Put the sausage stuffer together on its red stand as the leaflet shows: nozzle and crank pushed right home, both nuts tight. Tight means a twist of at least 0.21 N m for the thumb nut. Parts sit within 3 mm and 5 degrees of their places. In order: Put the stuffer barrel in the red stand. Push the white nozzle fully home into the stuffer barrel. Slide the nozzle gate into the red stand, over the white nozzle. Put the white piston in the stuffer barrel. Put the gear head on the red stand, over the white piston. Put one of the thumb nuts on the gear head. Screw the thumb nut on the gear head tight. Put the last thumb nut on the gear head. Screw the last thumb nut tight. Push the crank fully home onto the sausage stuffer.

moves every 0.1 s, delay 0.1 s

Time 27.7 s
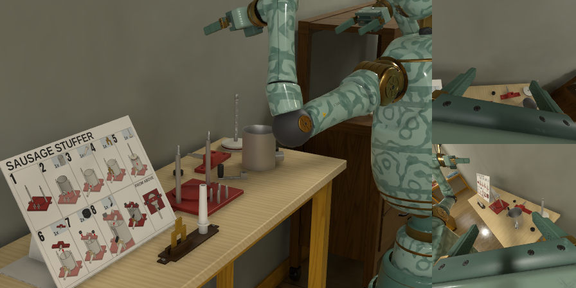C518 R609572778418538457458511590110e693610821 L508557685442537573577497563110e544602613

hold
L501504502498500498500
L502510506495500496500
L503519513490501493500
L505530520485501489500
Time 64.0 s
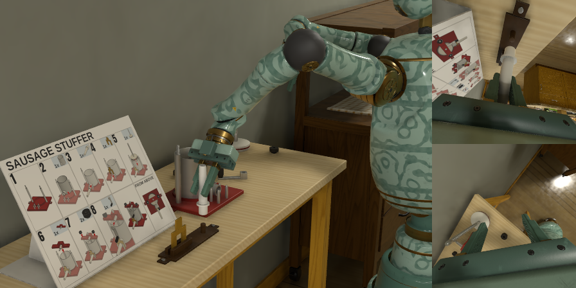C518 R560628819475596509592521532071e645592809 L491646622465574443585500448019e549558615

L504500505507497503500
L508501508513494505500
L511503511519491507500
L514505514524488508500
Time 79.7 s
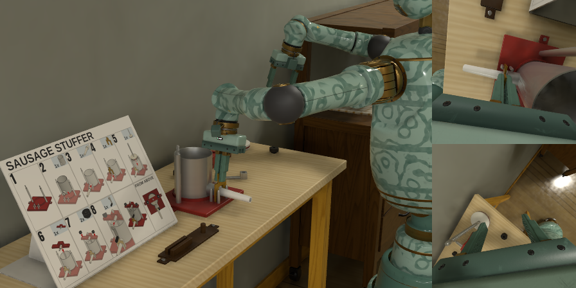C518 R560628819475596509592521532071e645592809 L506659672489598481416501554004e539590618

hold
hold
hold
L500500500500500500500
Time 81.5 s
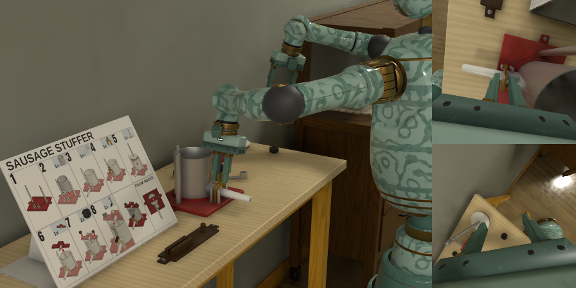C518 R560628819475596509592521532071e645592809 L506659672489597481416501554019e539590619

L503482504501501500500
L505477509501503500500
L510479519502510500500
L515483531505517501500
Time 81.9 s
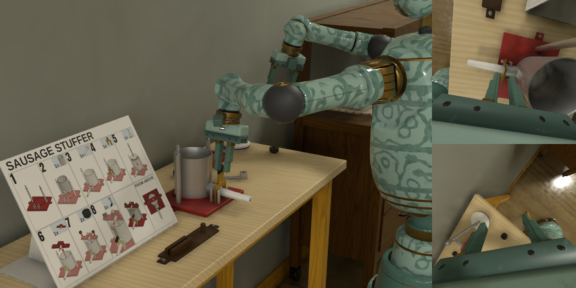C518 R560628819475596509592521532071e645592809 L507651676488598483418500557019e539589618

L517484541506523501500
L518484548506527501500
L517484552506529502500
L515483555506529503531
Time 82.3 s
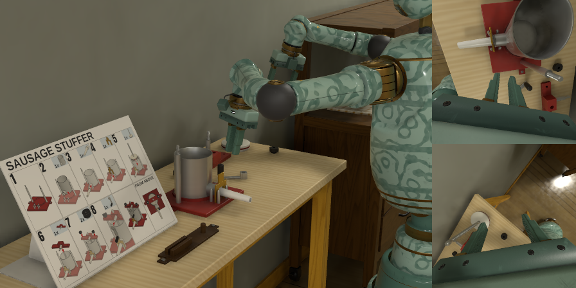C518 R560628819475596509592521532071e645592809 L515644695483598497444493583019e536589624

L513483555505528504500
L511483557504529505500e483497536
L509483557503528505500
L507484557503527505500
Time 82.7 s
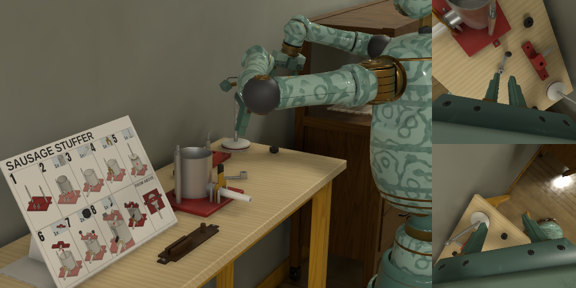C518 R560628819475596509592521532071e645592809 L521637719478597512486485598019e529589639

L505485556502526505500
L503485557501525506500
L502487557501524507500
L501488557500524507500
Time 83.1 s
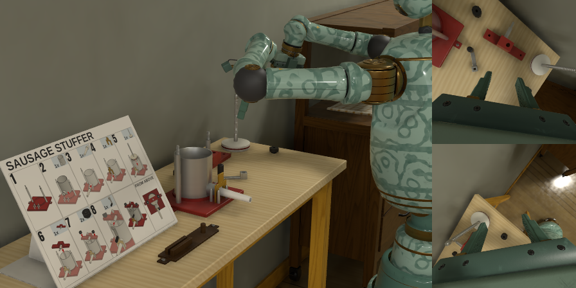C518 R560628819475596509592521532071e645592809 L524630744478595522526484595050e524587659

L500489558499524507500
L499491557499524507500
L498492556498523507500
L498494553497521506500
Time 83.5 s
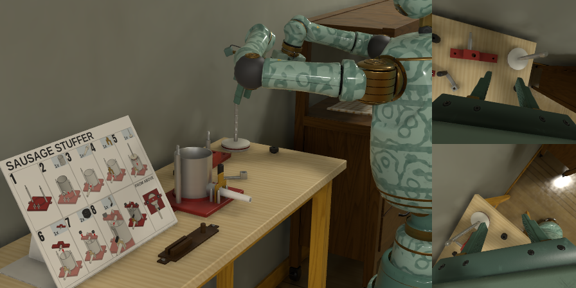C518 R560628819475596509592521532071e645592809 L525626769478593528560490580050e526584681

L498496548497518506500
L498499539498515505500
L499500525498510503500
L498500514499506502500
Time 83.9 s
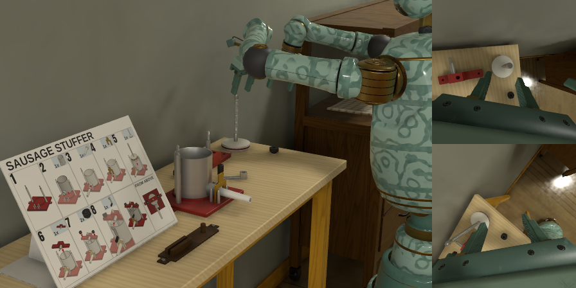C518 R560628819475596509592521532071e645592809 L525625789479593530579498561050e533581700

L498499506
hold
hold
L500500499
L500503500
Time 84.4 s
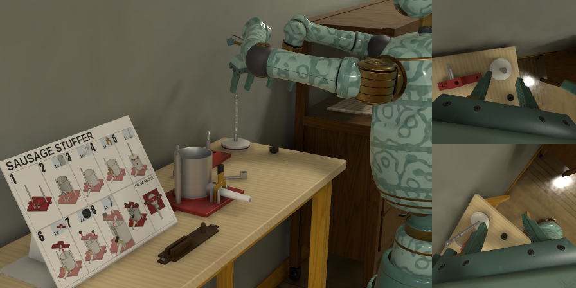C518 R560628819475596509592521532071e645592809 L524625792479593530581500559050e535581704

L498508501
L496514503
L495520505
L494523506500500501500
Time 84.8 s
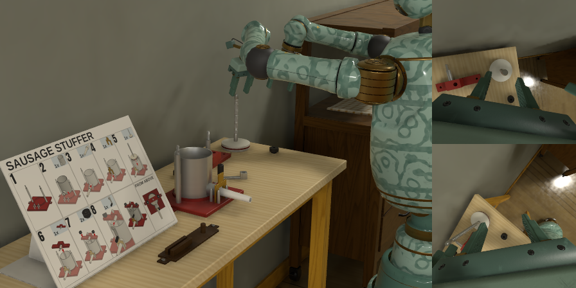C518 R560628819475596509592521532071e645592809 L523628792479593530581500559050e535583704

L495524507
L495521507
L496517505
L498511503
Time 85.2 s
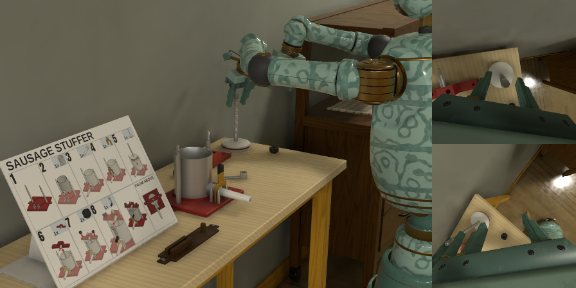C518 R560628819475596509592521532071e645592809 L521639796478593530581500559050e537589707

L499506502
hold
hold
L500499499500500500460
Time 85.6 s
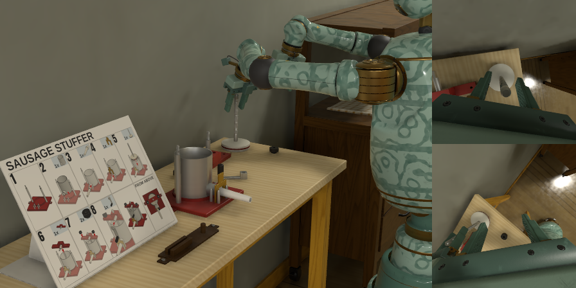C518 R560628819475596509592521532071e645592809 L520642797478593530581500559050e537591709

L500500499500500500460
L501500499500500500464
hold
L501499500
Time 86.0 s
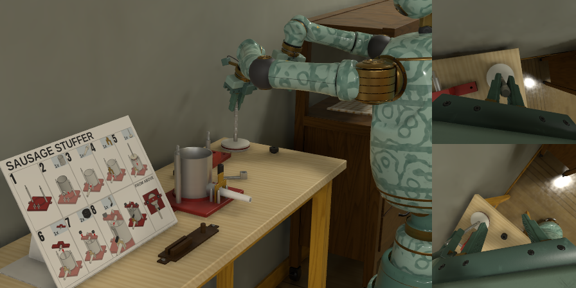C518 R560628819475596509592521532071e645592809 L520642797478593530581500559014e537591708

L501495500
L501489500
L500481500
L500477499
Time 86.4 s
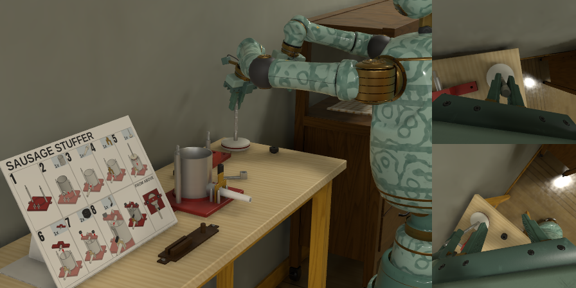C518 R560628819475596509592521532071e645592809 L520641797478593530581500559014e537590709

L501478499
L501484499
L501492500
hold
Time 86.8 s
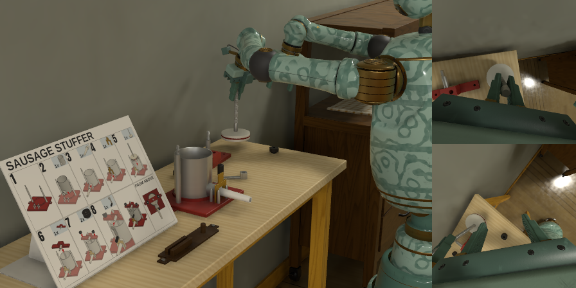C518 R560628819475596509592521532071e645592809 L520633797478593530581500559014e537585709

hold
hold
L499495494500499500500
L496491487
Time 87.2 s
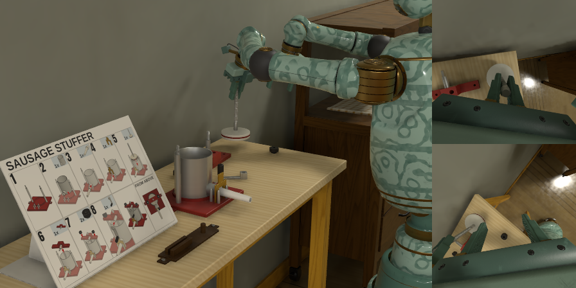C518 R560628819475596509592521532071e645592809 L520632797478593530581500559014e538585709

L493485476500497500500
L491481466500496500500
L489475457500496500500
L488472451500495499500
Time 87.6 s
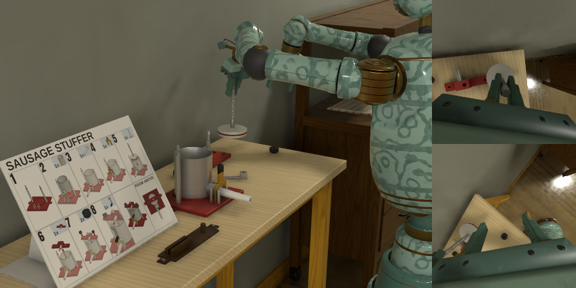C518 R560628819475596509592521532071e645592809 L516626785476593529578501563014e533582700

L488471448500495499500
L488472448500495500500
L488472446500495500500
L488473446501495500500
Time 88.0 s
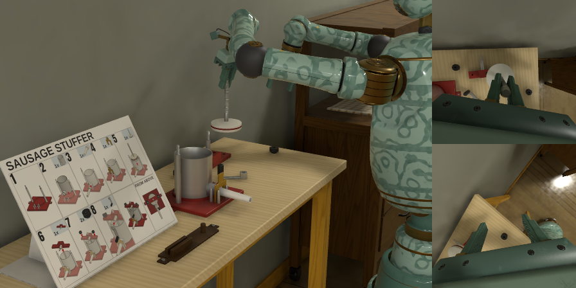C518 R560628819475596509592521532071e645592809 L510614763475593527573500568014e526576680

L488474446501495500500
L489474446500495500500
L489475445500495500500
L488477445500495500500
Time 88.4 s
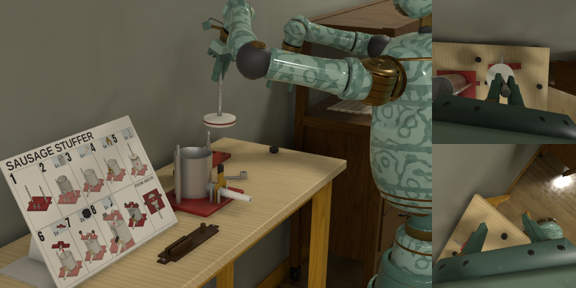C518 R560628819475596509592521532071e645592809 L504603740473593525568500573014e526573659

L487478444500495500500
L487480444500495500500
L487483444500494500500
L486486443501494500500
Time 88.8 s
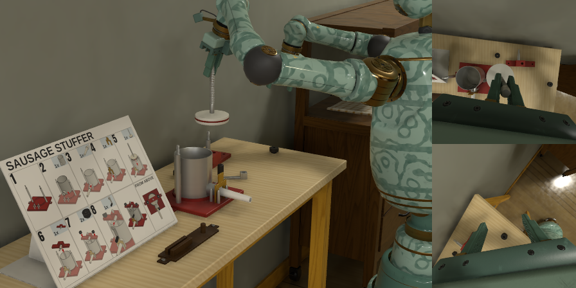C518 R560628819475596509592521532071e645592809 L497595716471593523562500578014e529572642

L485492445501493500500
L484499449500493500500
L485510459500493500500
L486518469500493500500
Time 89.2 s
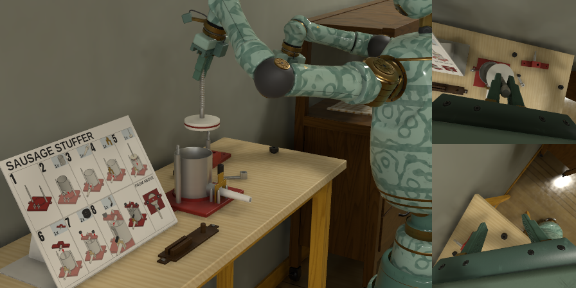C518 R560628819475596509592521532071e645592809 L491593695469593521555500583014e534577627

L489522481500494500500
L493521492500495500500
L496516498
L498509499
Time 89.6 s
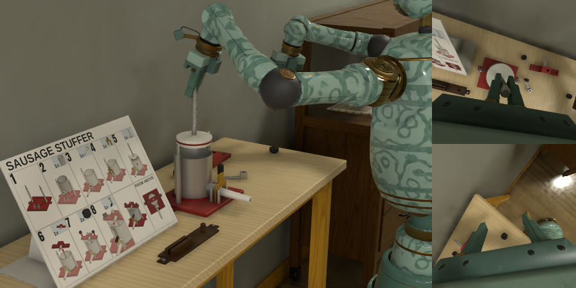C518 R560628819475596509592521532071e645592809 L486602687467593518547499588014e538582621

L500503500500499500500
hold
hold
hold
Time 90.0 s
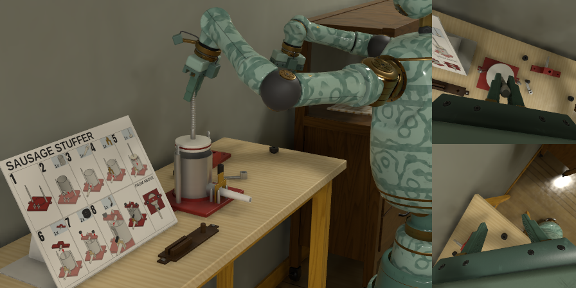C518 R560628819475596509592521532071e645592809 L485605687467593518546499589014e538583621

hold
hold
hold
L502498500
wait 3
L501499499
L501501499
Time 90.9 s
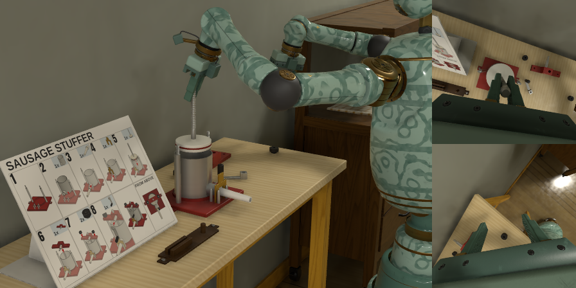C518 R560628819475596509592521532071e645592809 L485605687467593518546499589014e538583621

L501502499
L501503500
L501504500
L501504500499500499500
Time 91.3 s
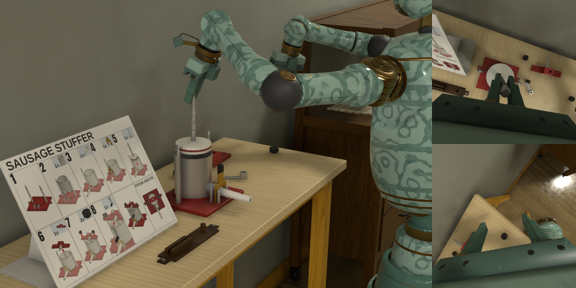C518 R560628819475596509592521532071e645592809 L485607687467593518546499589014e538583620

L501504499
L501503500
L501503500
L501504499
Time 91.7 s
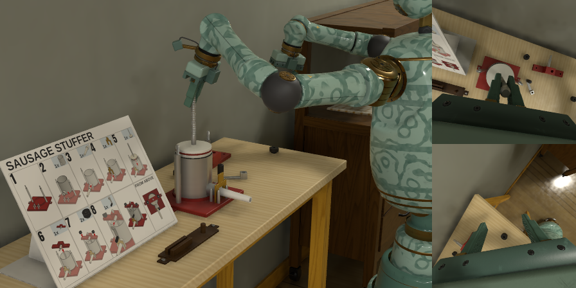C518 R560628819475596509592521532071e645592809 L485609686468593517546500589014e538583620

L501503499
hold
hold
hold
L501502500
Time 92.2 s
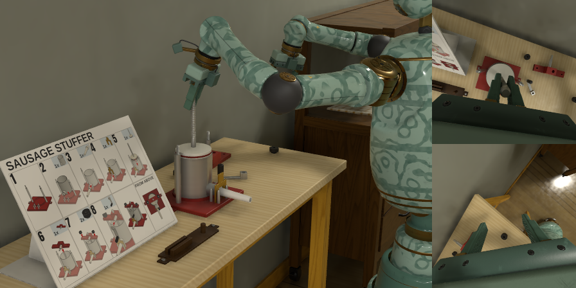C518 R560628819475596509592521532071e645592809 L485611686468593517546500589014e538584620

L501508500
L501517500
L502524499
L502528499500500500500
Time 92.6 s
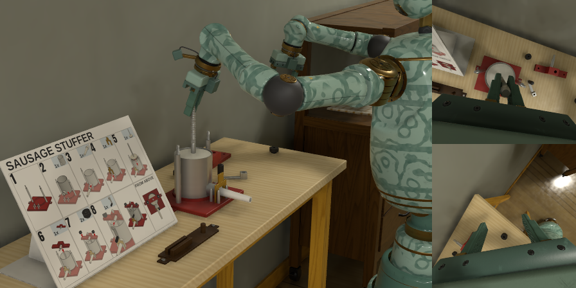C518 R560628819475596509592521532071e645592809 L485617687468593517546500589014e539585619

L502529499
L501527499
L501525499
L502519500
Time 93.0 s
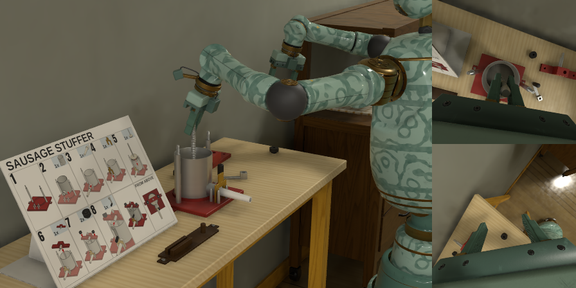C518 R560628819475596509592521532071e645592809 L485630686467593518546499589014e541587616

L502514500
L501510499
L501507499
L501504500
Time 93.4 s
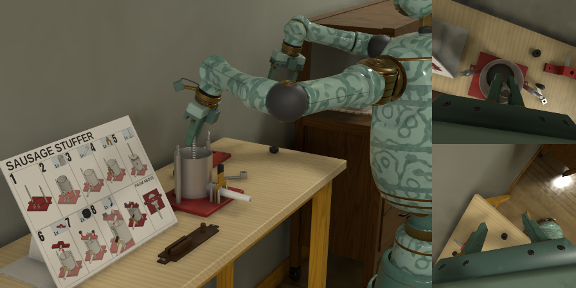C518 R560628819475596509592521532071e645592809 L485636686467593517546500589014e541588616

L501502500
hold
hold
hold
L501499500500500501524
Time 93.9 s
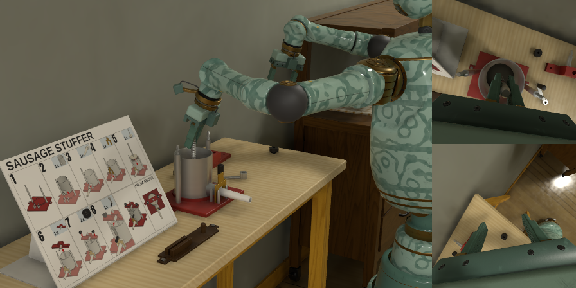C518 R560628819475596509592521532071e645592809 L485638686468593517546500589014e541588616

hold
hold
hold
L501498499500500499500
L503493499
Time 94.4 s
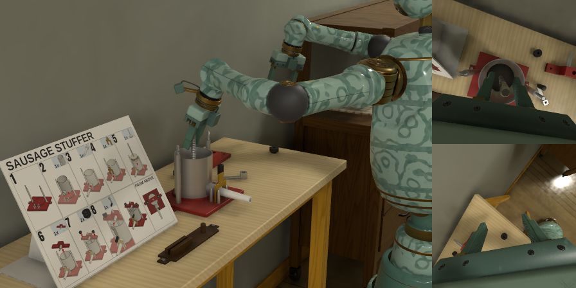C518 R560628819475596509592521532071e645592809 L485638686467593517546500589038e541588616

L505485498
L508478496
L511472496
L512468497502500500500
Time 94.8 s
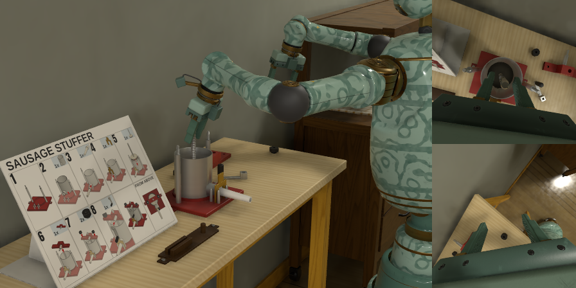C518 R560628819475596509592521532071e645592809 L487632685467593517546500589038e542588615

L513470505505500498500
L514474518510499497500
L514483532513499496500
L513493543514500495500
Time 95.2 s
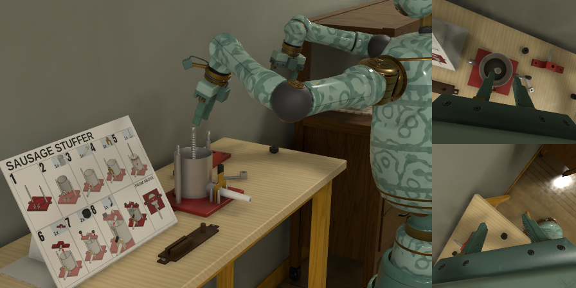C518 R560628819475596509592521532071e645592809 L493619688469592525545491589038e543587614

L511504550512500495540
L509515554508501495540
Re500501500 L507524554504502495529e478490532
L505531552501502495500
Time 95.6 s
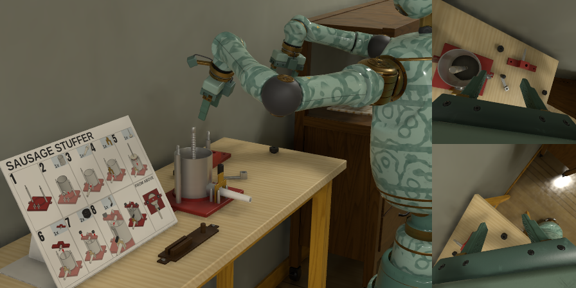C518 R560628819475596509592521532071e645592809 L498621709477589540544473586078e537585622

L502535549497501496500
L502540546494502496500
L501542544491502497500
L501544541487502497500
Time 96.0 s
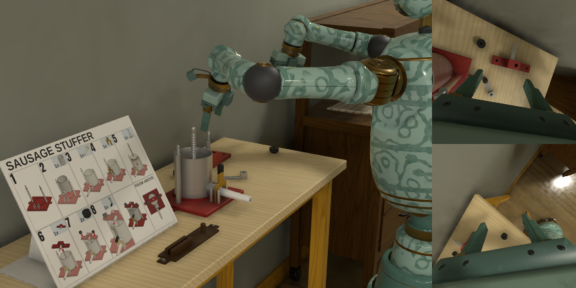C518 R560628819475596509592521532071e645592809 L500633728484591537544473586084e528582642

L502542536485503497500
L502539531483503497500e497503567
L502530522485502498500
L501519513489501499500
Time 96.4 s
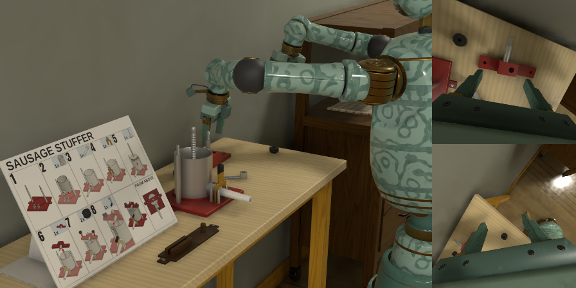C518 R560628819475596509592521532071e645592809 L501654747490598515547491588084e524584671

L501510506493500499500
hold
hold
L500500499
